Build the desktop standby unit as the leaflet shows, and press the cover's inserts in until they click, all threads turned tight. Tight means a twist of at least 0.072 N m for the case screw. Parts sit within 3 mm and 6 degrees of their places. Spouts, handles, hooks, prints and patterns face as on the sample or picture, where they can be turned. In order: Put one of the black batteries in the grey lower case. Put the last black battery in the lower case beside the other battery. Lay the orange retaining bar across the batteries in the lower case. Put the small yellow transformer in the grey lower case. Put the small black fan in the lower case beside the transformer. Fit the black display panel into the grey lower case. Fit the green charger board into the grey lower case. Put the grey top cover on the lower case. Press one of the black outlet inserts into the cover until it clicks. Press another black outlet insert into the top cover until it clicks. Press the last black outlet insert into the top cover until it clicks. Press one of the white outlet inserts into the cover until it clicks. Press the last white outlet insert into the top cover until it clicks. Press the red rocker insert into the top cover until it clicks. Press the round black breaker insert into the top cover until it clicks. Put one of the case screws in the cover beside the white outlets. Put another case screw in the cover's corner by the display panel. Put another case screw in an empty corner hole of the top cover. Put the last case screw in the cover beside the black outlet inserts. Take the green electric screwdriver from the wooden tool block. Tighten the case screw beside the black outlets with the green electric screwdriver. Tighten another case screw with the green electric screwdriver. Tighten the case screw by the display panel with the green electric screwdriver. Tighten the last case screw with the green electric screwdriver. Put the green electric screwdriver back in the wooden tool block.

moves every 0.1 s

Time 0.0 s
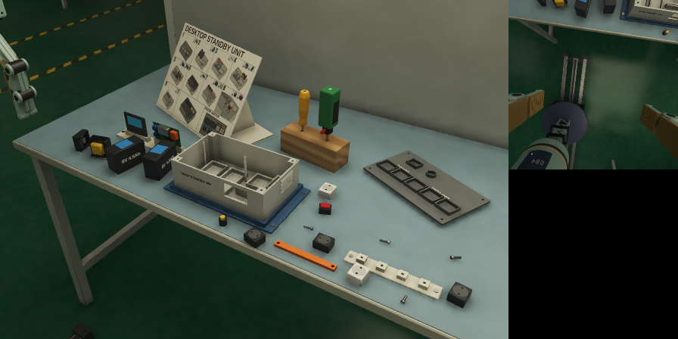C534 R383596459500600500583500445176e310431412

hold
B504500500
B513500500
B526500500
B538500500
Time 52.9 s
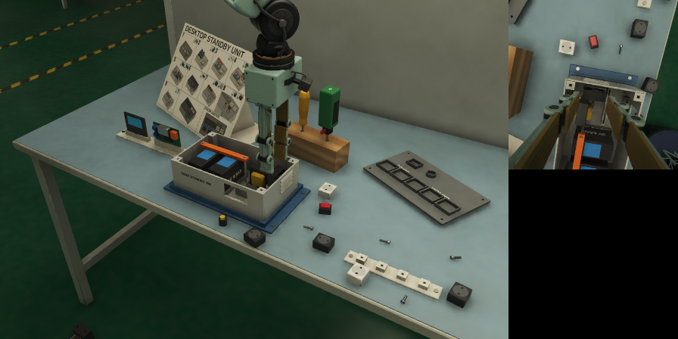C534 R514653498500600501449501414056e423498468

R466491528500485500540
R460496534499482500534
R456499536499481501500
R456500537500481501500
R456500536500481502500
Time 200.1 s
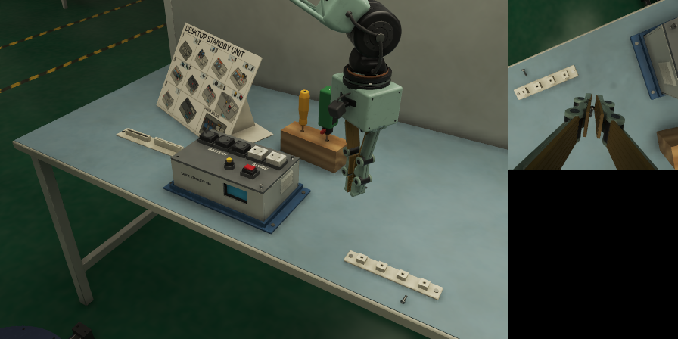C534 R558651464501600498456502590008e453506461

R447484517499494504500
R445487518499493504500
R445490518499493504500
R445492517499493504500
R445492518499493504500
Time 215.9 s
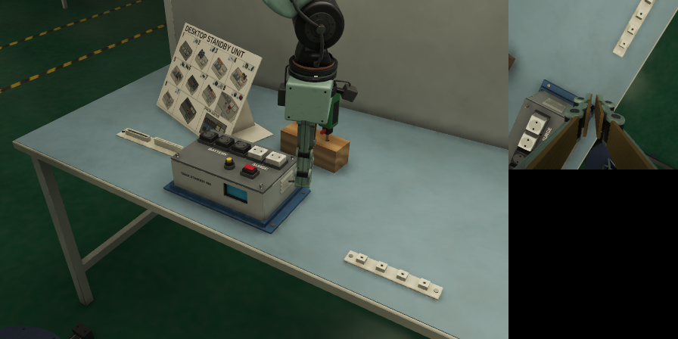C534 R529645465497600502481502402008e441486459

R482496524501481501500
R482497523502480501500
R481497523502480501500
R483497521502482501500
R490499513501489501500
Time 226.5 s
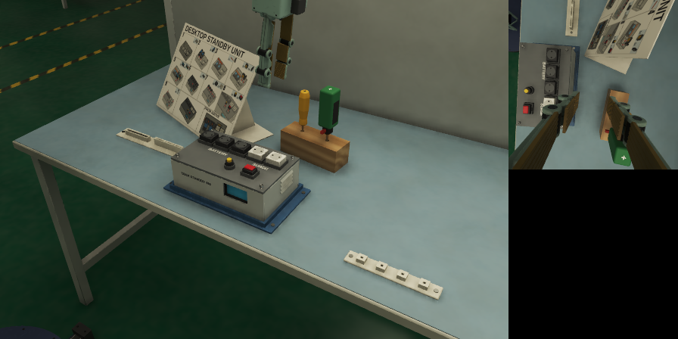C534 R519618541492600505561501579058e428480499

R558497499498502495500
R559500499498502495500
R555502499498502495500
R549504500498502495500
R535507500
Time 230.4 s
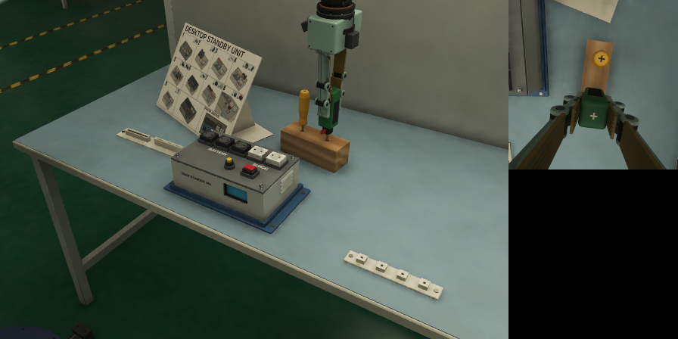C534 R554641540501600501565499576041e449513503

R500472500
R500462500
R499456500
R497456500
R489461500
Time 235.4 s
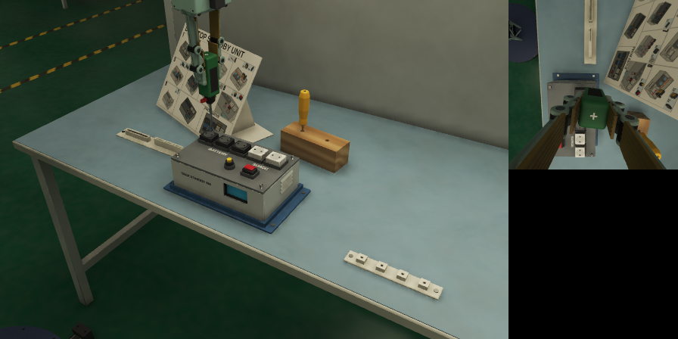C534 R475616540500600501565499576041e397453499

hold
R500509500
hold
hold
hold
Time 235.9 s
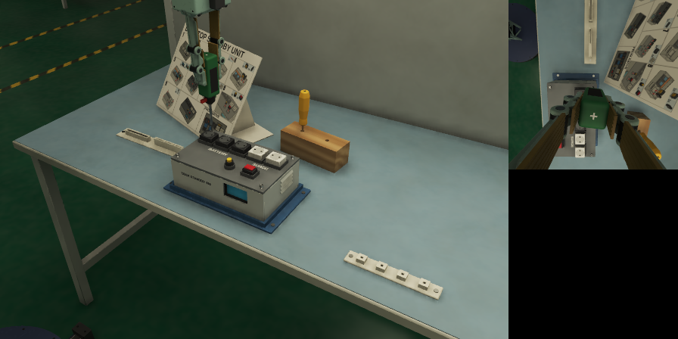C534 R475616540500600501565499576041e397453499

hold
hold
hold
hold
hold
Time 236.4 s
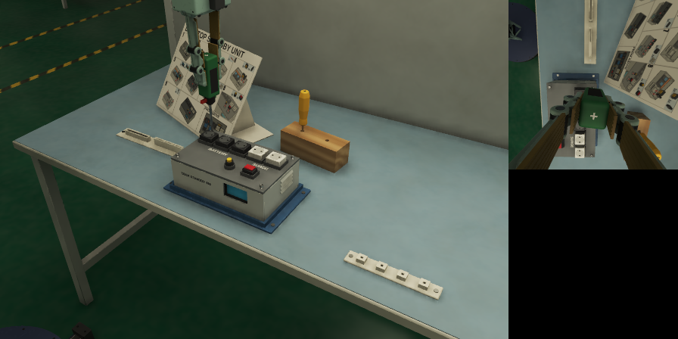C534 R475617540500600501565499576041e397453499

hold
hold
hold
hold
hold
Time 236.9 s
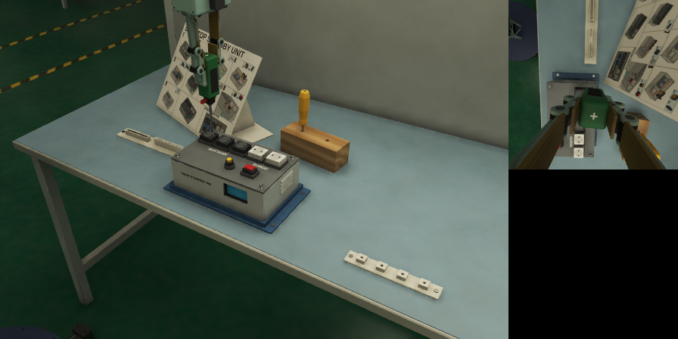C534 R475617540500600501564499577041e397453499

hold
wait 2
R500505500500501500500
R500503500500500500500
R500502499500499499500
R500500499
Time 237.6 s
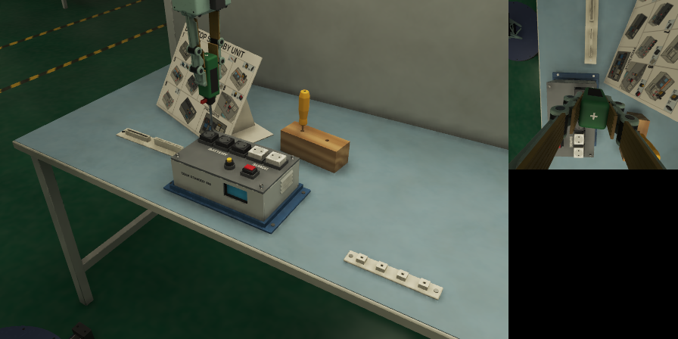C534 R475617540500600501564499577041e397453499

R500500500500499500500
R501500500
hold
hold
R500499500
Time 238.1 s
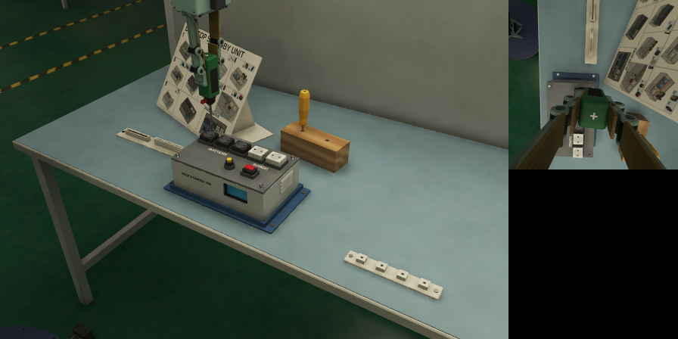C534 R475616540500600501563499578041e397453499

R500498500500501499500
R500496500
R500493500
R501488500500500500500
R499485498
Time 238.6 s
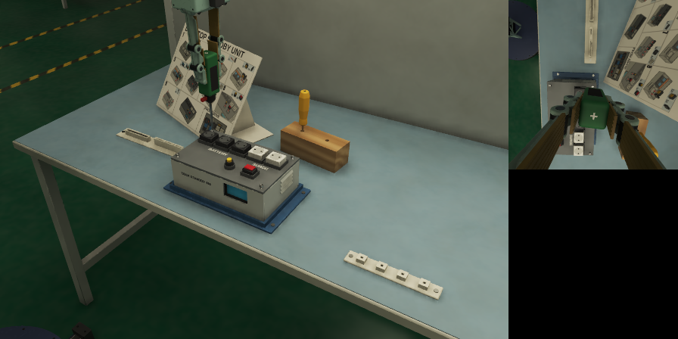C534 R475615540501600501564499577041e396451498

R494480491
R488478483
R479480472500501500500
R474487463
R469494456499501501500
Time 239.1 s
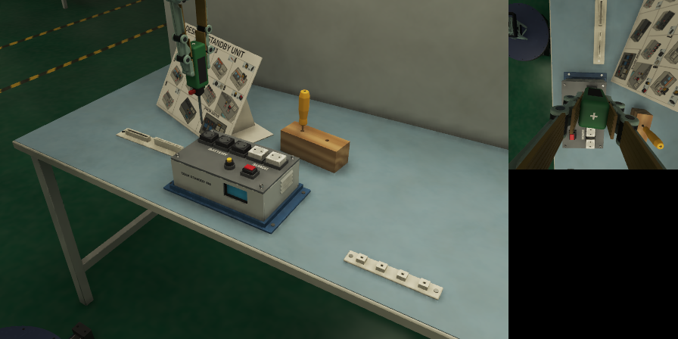C534 R467605529502600502564498577041e385443489

R470500456499501501500
R473508462
R479513470498501502500
R488515482
R494512492
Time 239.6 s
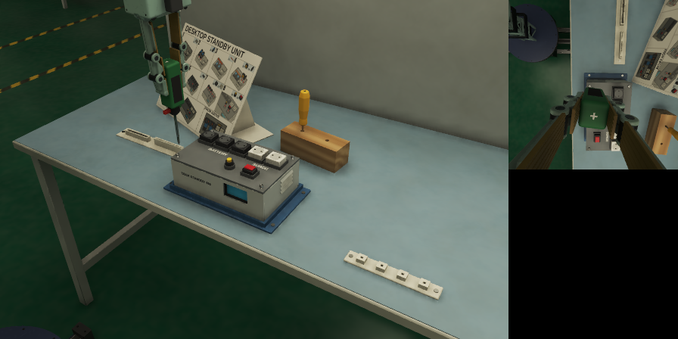C534 R455609511502600502565497576041e380438481

R498507498
hold
hold
hold
R500503500
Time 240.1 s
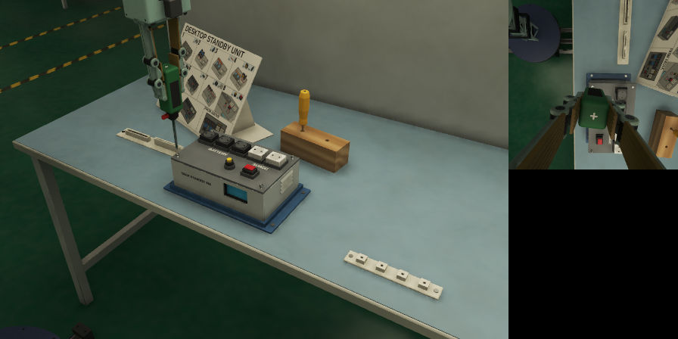C534 R455612510501600501565499576041e381439481

R500506500
R500507500
R500506499
R500505499
R500504500
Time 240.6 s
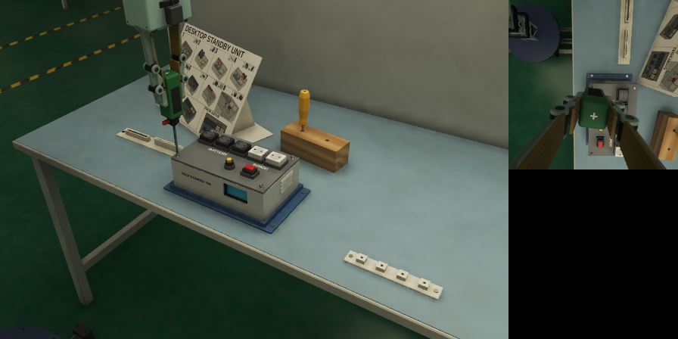C534 R455615510500600501565499576041e383440482

R500503500
R500505500501500499500
R500507500
R500508501
R500508501
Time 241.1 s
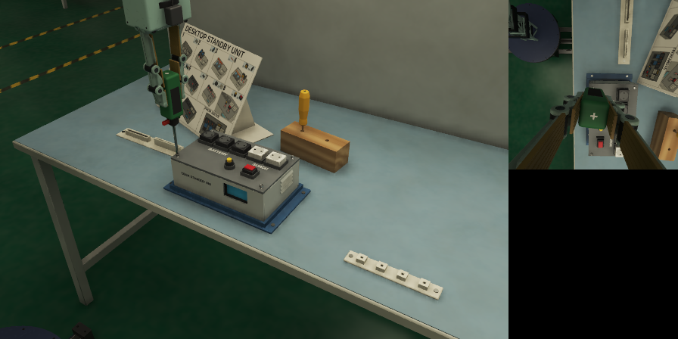C534 R455615510500600501565499576041e384440482

hold
R500509500
hold
hold
hold
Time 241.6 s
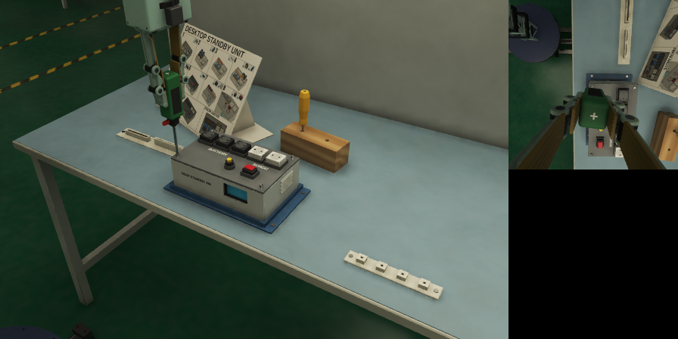C534 R455616510500600501565499576041e384440482

hold
hold
R500509500
hold
hold
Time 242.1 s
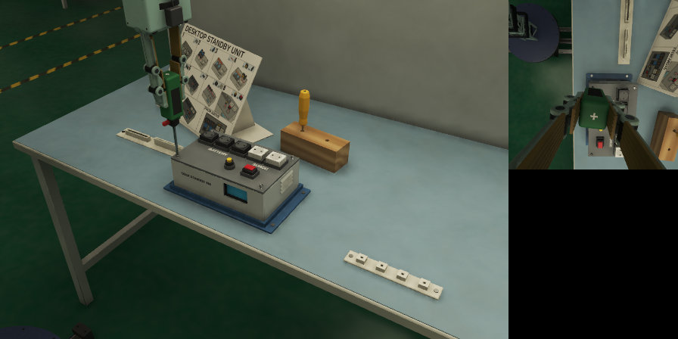C534 R455616510501600501565499576041e384440482

hold
R500509501
hold
hold
hold
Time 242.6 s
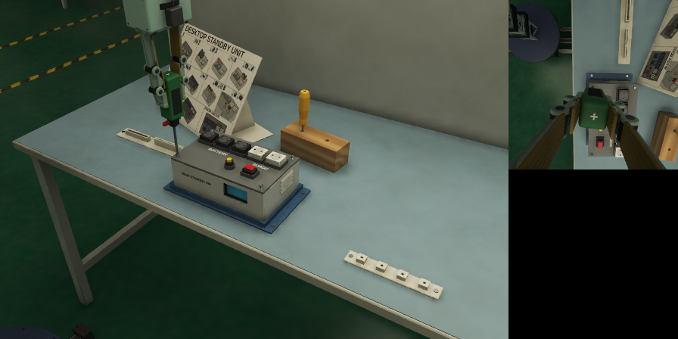C534 R455616510501600501565499576041e384441482

hold
hold
R499509500
hold
hold
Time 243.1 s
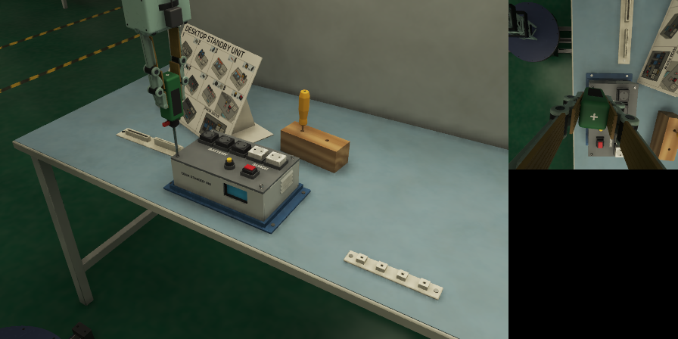C534 R455616510501600501565498576041e384441482

R500508501
hold
R500507501500501500500
hold
hold
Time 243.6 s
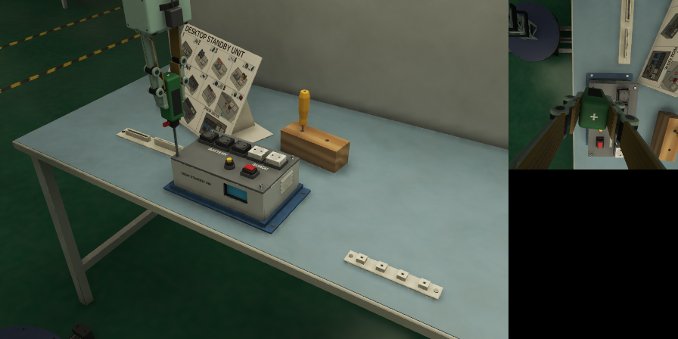C534 R455617510501600500565499576041e384441483

hold
hold
hold
hold
hold
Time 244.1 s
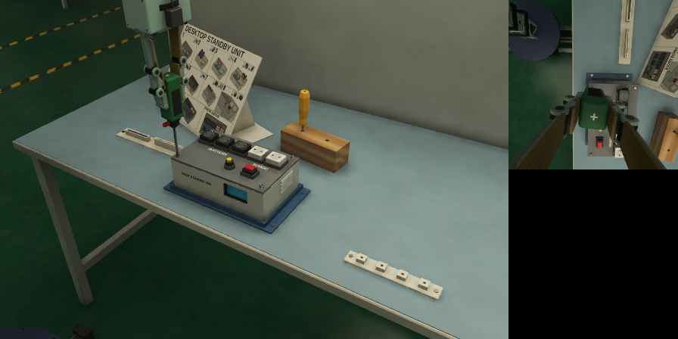C534 R455617510501600500565499576041e384441483

hold
R499505500501500500500
R499503500501499500500
R500501500501499500500
R500500501
hold
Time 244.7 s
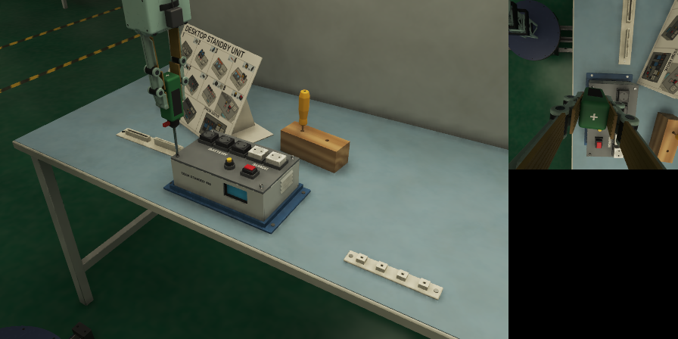C534 R455617510501600501564499577041e384441482

hold
R499499500501500500500
hold
hold
R500499501
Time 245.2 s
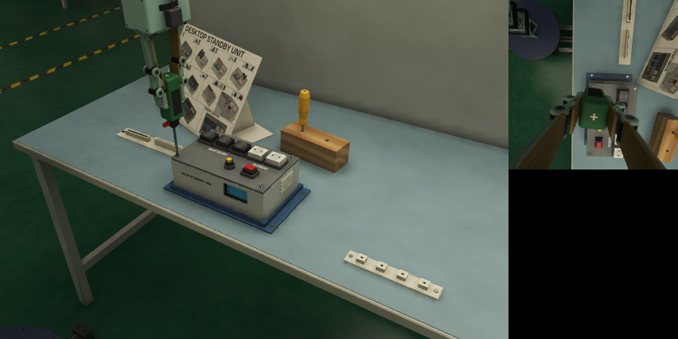C534 R454617510502600501563498577041e384440482

R500498501
R500496501
R500493500
R501489499
R504487497
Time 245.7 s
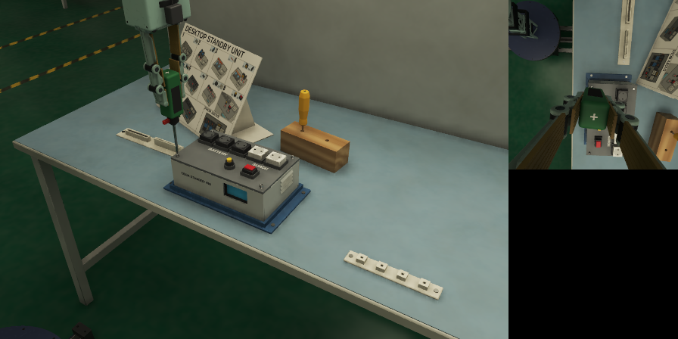C534 R455614510501600501564498577041e383440482

R512486491
R522486485
R534489477500501500500
R541493473
R544496470
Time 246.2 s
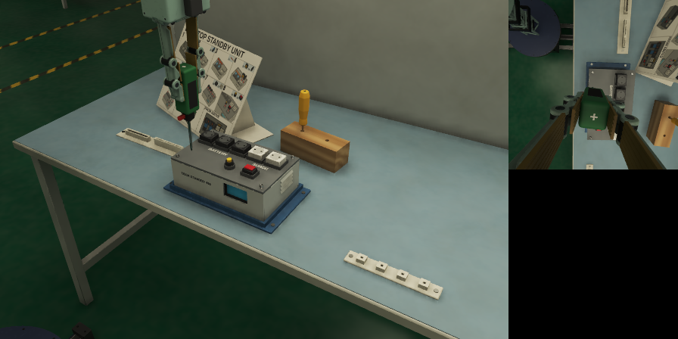C534 R468608501500600502564499577041e387441476

R544497469499501499500
R544499469
R545500470
R544501470
R543502470499501498500
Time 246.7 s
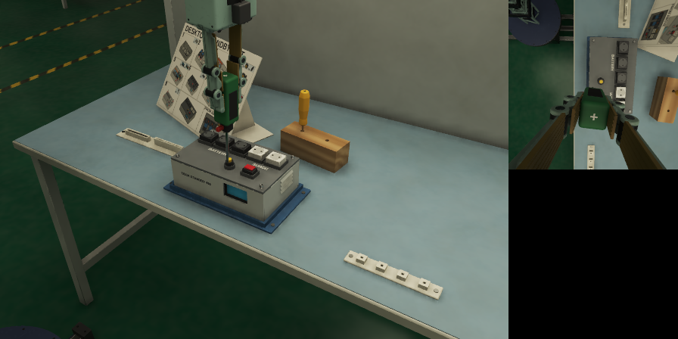C534 R491608486499600502565499576041e402449469

R540504472
R535507477
R524508484
R513507491
R505504497
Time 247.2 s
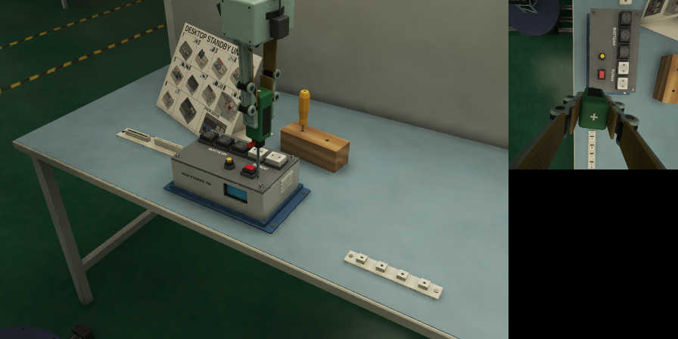C534 R506611475499600502565499576041e413457464

hold
hold
hold
R500502499500501499500
R500505499
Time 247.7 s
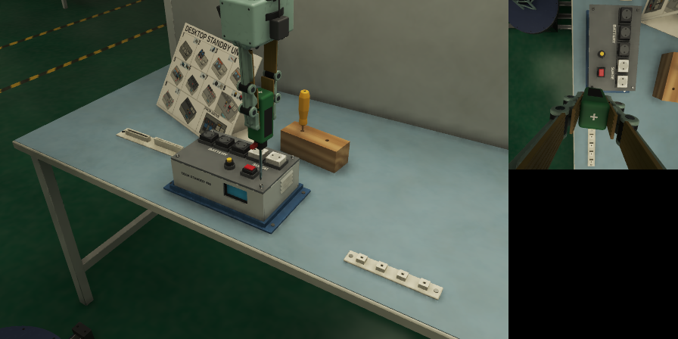C534 R507612475501600501566498575041e412457464

R500506499
R501506499
R501504499
R500504500499500499500
R500504500
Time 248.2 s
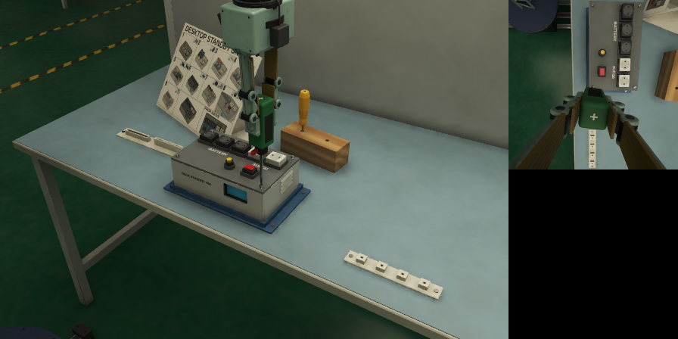C534 R507615474501600501566499575041e414458464

R500505500500500499500
R501507499
R501508500
hold
hold
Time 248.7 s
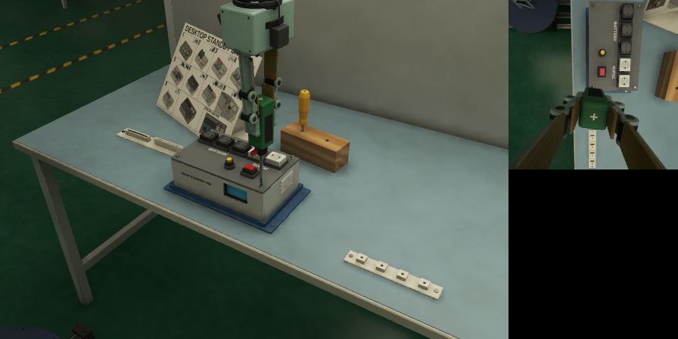C534 R507616474501600501566499575041e414458464

R500508500
hold
R500509500
hold
hold
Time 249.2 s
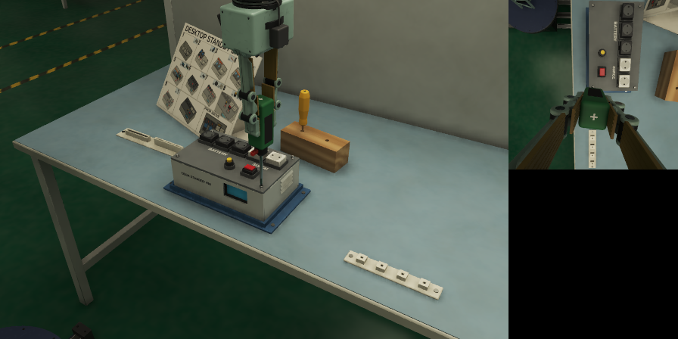C534 R507616474501600501566499575041e414458464

hold
hold
hold
R500509500
hold
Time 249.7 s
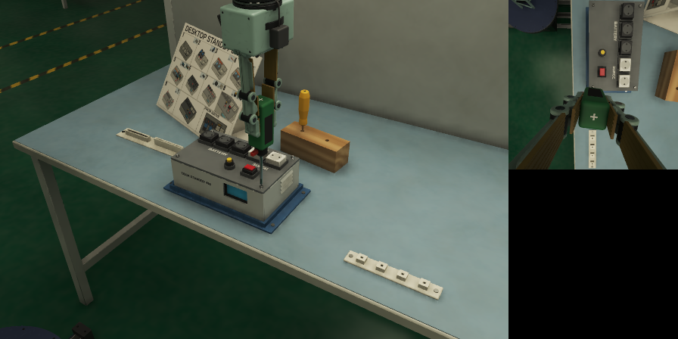C534 R507616474501600501566499575041e414458464

hold
hold
hold
hold
R500509500
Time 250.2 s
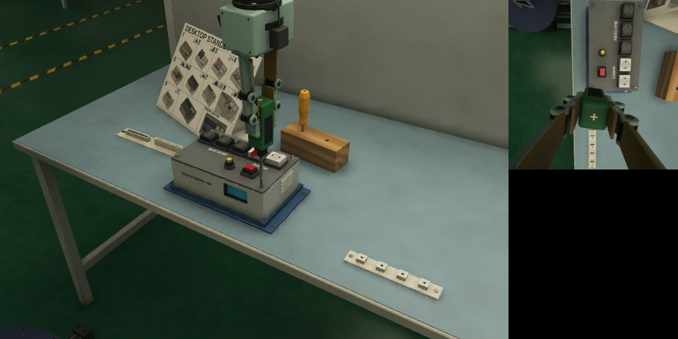C534 R507616474501600501566499575041e414458464

hold
hold
hold
hold
hold
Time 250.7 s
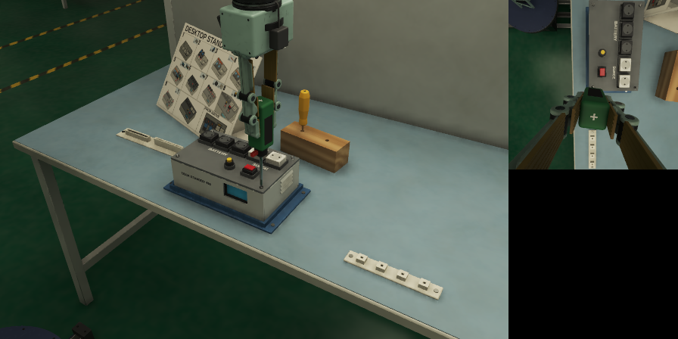C534 R507616474501600501566499575041e415458464

hold
hold
hold
hold
hold
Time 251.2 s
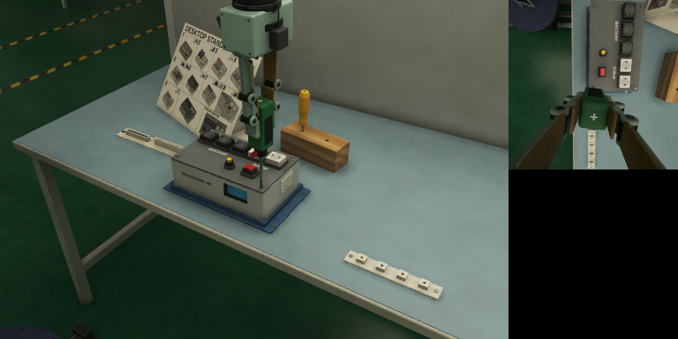C534 R507617474501600501565498576041e415458464

hold
hold
hold
hold
hold
R501505500500500499500
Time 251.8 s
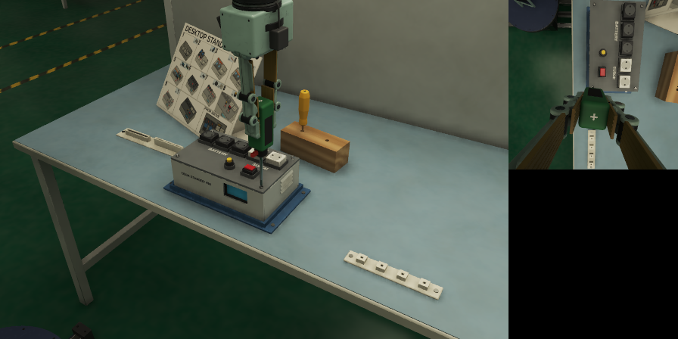C534 R507617474501600501565499576041e415458464

R501503500500499499500
R500502500500499499500
R500500500500499499500
hold
hold
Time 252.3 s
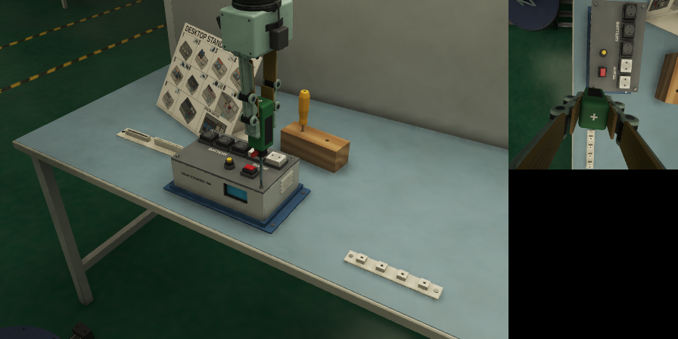C534 R507617474501600501564498577041e414458464

R501499500
R500498500
R500496500500499499500
R500493500
R501488501
R501485502500501500500
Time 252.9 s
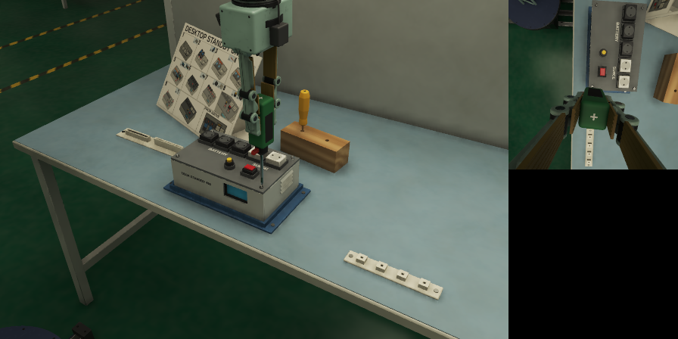C534 R507614474502600501563498578041e413457464

R505481509
R511478517
R519481529500501500500
R526488539
R530497545500501500500
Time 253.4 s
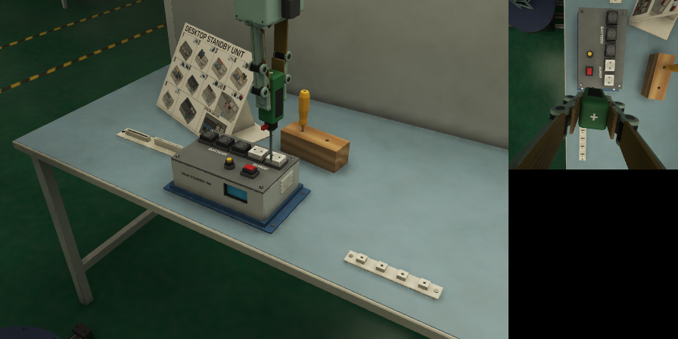C534 R515605486502600501564499576041e414459470

R530502546500501499500
R526508539
R520512531501501498500
R513515519502501498500
R506514509
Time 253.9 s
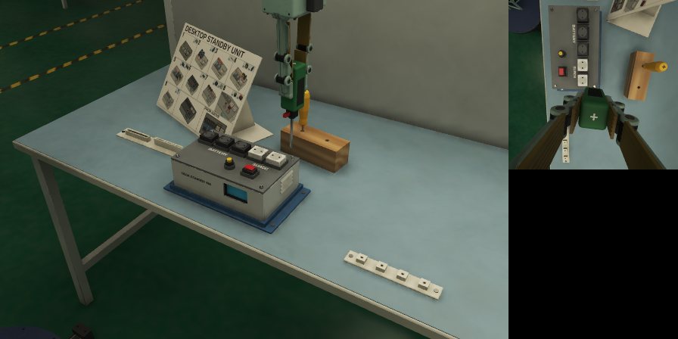C534 R526609504501600499566500575041e424470481

R501507501
hold
hold
hold
R500503500
